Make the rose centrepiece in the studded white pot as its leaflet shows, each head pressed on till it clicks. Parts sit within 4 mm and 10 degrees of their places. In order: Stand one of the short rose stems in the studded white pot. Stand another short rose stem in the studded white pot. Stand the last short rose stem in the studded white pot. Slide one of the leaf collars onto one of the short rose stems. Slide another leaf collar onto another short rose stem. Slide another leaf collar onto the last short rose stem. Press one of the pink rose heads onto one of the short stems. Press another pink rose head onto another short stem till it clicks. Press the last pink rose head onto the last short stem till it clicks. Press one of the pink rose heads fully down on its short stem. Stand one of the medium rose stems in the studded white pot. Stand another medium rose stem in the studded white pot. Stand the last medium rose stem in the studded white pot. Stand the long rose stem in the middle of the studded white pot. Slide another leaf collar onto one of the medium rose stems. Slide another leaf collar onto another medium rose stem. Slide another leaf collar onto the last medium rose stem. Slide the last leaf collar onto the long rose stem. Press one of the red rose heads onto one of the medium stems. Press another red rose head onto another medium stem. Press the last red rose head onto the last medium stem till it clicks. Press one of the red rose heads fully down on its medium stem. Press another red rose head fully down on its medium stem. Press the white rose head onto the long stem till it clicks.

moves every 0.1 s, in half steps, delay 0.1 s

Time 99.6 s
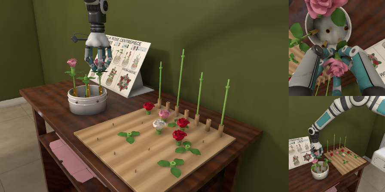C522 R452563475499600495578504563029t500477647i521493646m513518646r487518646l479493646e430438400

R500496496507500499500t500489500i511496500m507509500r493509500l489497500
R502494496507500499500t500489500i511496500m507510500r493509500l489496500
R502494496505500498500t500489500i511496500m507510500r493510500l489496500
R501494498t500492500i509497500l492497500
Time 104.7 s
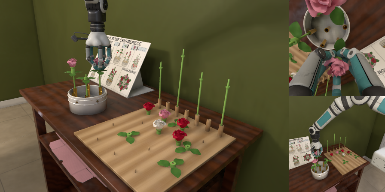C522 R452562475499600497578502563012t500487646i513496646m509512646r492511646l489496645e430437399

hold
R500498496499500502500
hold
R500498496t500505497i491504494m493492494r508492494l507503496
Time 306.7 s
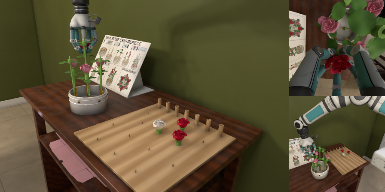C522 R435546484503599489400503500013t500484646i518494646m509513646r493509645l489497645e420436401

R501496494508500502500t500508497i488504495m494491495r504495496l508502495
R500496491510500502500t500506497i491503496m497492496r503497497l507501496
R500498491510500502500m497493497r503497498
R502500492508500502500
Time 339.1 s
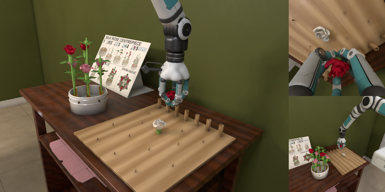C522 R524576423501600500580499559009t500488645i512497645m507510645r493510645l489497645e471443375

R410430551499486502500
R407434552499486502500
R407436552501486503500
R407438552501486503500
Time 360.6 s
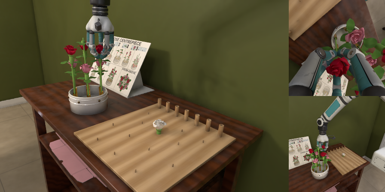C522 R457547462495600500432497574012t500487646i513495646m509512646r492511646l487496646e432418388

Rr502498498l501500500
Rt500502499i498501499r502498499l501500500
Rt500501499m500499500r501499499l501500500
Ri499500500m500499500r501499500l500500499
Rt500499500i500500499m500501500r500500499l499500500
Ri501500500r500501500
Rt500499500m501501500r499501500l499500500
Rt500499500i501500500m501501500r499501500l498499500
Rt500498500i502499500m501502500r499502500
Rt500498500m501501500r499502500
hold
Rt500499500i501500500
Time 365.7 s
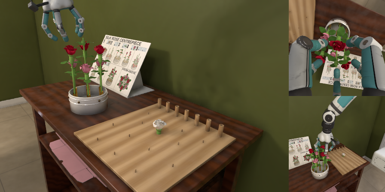C522 R429526451517597519489483598078t500453647i544485646m527538647r472538646l455485647e412395366

R493540497503504499500
R497550496
R499552497
R499548497
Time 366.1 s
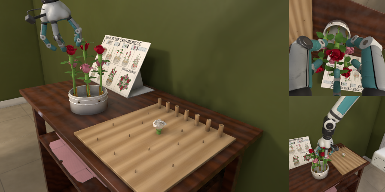C522 R428536451518596519492482598078t500453647i544485646m527538647r472538646l455485647e411398371

R500542496
R502534496
R502518496
hold
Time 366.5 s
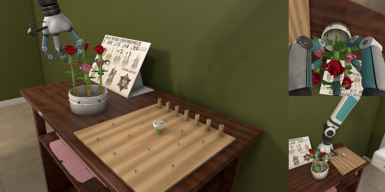C522 R428545451518596519492482598078t500453647i544485646m527538647r472538646l455485647e412403377

hold
R501498498t500502500i499501500m499498500r501499500l501501500
Rt500505500i496502500m497496500r503496500l505502500
Rt500508500i492503500m495493500r505493500l508503500
R501496498t500510500i490503500m494491500r506492500l510503500
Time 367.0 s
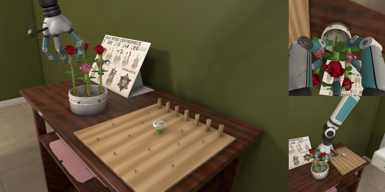C522 R428545451518596519492482598075t500455647i543486646m527536647r473537646l457486647e412403378

R501496498499500502500t500511500i489503500m493491500r507491500l511503500
R503498499496500503500t500511500i489503500m493490500r507491500l511503500
R502498501t500511500i489503500m493490500r507491500l511504500
R502498501499500502500t500511500i489504500m493490500r507490500l511504500
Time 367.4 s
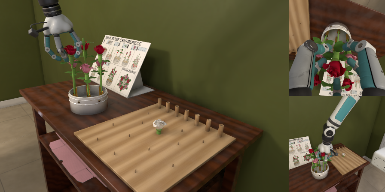C522 R428545451517597518492484598046t500470647i530490647m518525647r482526647l470490647e412403378

R503498499498500504500t500511500i489504500m493490500r507490500l512504500
R503498499496500503500t500511500i488504500m493490500r507490500l512504500
R502498501t500506500i489504500m496495500r507490500l511503500
R502500501499500502500t500505499i495502499m496495499r500499499l506502499
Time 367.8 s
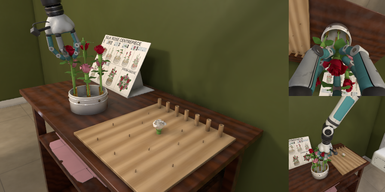C522 R429545452516598516492485599019t500483647i517494647m510514648r489516647l483495648e413404379

Rt500501499m498497498r502497498
R503498499499500502500t500504498i494502496m495493496r504494496l507502496
R503498499496500503500t500506497i491503495m493491494r507491495l510503494
R504500500496500503500
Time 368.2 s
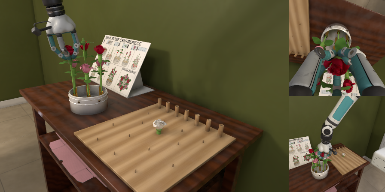C522 R429546453514598515493486599014t500486646i514496647m509512647r491513647l486495647e414405379

R504500500496500503500r505493496l508503495
R504500500496500503500
R503500499496500505500m495492495l507503496
R503500499492500507500i491502495r506493496l508503496
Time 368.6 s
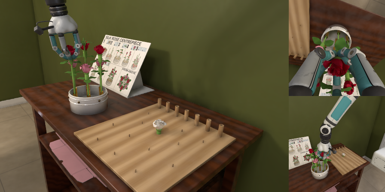C522 R430546453512599512493489599013t500486646i514496646m508512647r491512646l487495646e415406380

R501500498492500507500t500506497i490503495m494491494r506493495l509504495
R499500497495500506500t500507496i489503494m493490493r507492494l510504494
Rt500508496
Rl510504494
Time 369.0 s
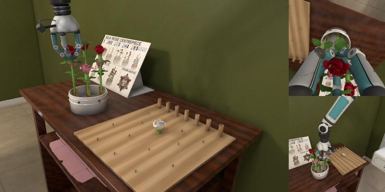C522 R430546453506600507493493600012t500486646i513496646m508511646r492511646l487496646e416407382

hold
R501500498500500500500l510503495
hold
hold
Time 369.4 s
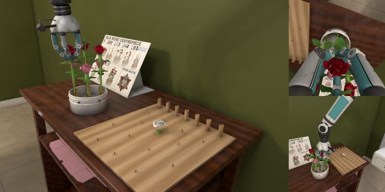C522 R430546453506600507493494600012t500487646i513495646m508511646r492511646l487496646e416407382

R501498498498500504500t500507496i490504494m494491494r505493496l510502495
R503496499497500507500i491504495m495491495r504494496l508501495
R502496501497500507500t500505497i493503496m496493496r502495498l506501497
R499498502497500507500t500504498i495502497m496495497r501497499l504500498
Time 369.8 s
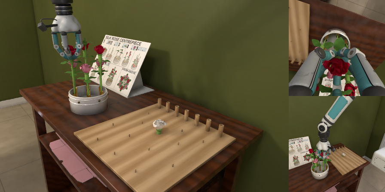C522 R430546453503600505494495600012t500487646i513495646m509511646r492512646l488496646e417408382

R498498499497500505500
Rm497495497
Rl504500498
Rr502498498
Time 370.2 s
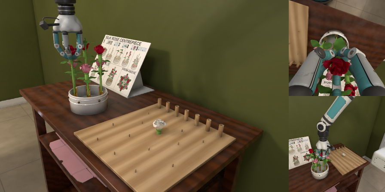C522 R430546454500600503494497600013t500486646i514495646m509511647r491512646l487495646e418409383

Rt500503498i496502498m497495498r501498499l503500499
R501500498r501499499
R501502498m497496498l502500499
Rt500502499i497501498m498496498r501499500
Ri497501499m499497498l501501499
Ri498501499l501501500
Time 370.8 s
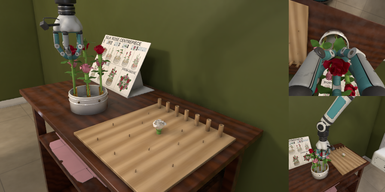C522 R430546454500600503494497600013t500486646i514495646m509511647r491512646l487495646e418409383

Rt500501500m499498499r500500499
Ri499501500r500500499l501500500
Ri499500500m500499500r500499500
Rt500500499i501500500m501500500r500500501l500500499
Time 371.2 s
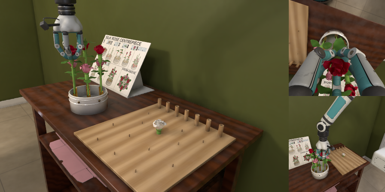C522 R430546454499600503494497600014t500486646i514495647m509512647r491512647l486495647e418409383

Rt500499500
Rt500498500i501500500m501501500r500501500l499500500
Ri502499500r499501500l498499500
Rm500501500l498499500
Rm501502500r499502500
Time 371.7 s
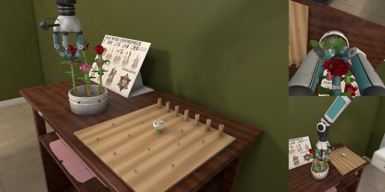C522 R430546454499600503494497600016t500484646i515495647m510513647r490513647l486495646e418409383

Rt500499500l498500500
hold
Rm500501500
Rt500499501
